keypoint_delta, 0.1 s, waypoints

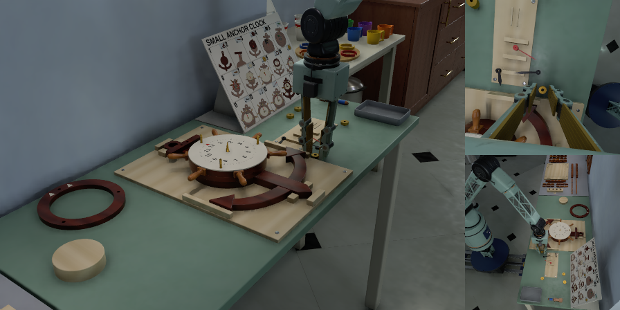R 214 641 1256, 0 100 0, 80 0 -59, 34. Base. Camera 657, -1 46 89, 100 1 0

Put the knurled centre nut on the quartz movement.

R500500499527500481473500521 B500500500
